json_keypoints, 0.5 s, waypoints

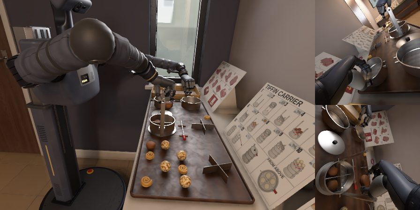R 502 9 161, 34 -22 -91, 61 79 4, 22, tips 15 21 124, 15 71 125, 7 44 67, -10 41 59, -22 41 54. L 591 413 80, 17 -33 -93, -43 82 -38, 20, tips 15 -29 125, 24 -64 125, 6 -65 125, -10 -40 66, -21 -39 60. Base. Camera 574 -708 454, -15 91 -39, 98 18 3
{"right": {"points": [461.1, 35.0, 271.0, 489.6, -8.0, 160.7, 514.8, 25.1, 162.1], "thumb": [15.3, 20.9, 124.2], "index": [14.8, 70.6, 125.1], "middle": [6.5, 44.4, 66.5], "ring": [-9.6, 40.9, 59.3], "little": [-21.6, 40.6, 54.0]}, "left": {"points": [570.1, 453.0, 190.7, 582.3, 429.3, 72.0, 599.7, 396.5, 87.1], "thumb": [15.3, -29.2, 124.8], "index": [24.0, -63.9, 125.4], "middle": [6.2, -64.6, 125.1], "ring": [-9.8, -40.4, 65.6], "little": [-21.5, -38.8, 59.9]}, "base": [0.0, 0.0, 0.000]}

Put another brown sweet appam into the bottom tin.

{"right": {"points": [460.5, 34.2, 181.3, 493.9, -2.5, 71.3, 509.8, 18.5, 72.3], "thumb": [15.5, 26.9, 123.3], "index": [16.2, 65.6, 124.1], "middle": [6.5, 43.9, 67.0], "ring": [-9.7, 41.0, 59.0], "little": [-21.0, 40.2, 54.3]}, "left": {"points": [570.1, 453.3, 190.6, 582.2, 429.5, 71.9, 599.6, 396.7, 87.0], "thumb": [15.5, -29.2, 124.8], "index": [24.0, -64.6, 125.4], "ring": [-9.8, -40.5, 65.4], "little": [-21.3, -38.8, 59.9]}, "base": [0.0, 0.0, -0.001]}
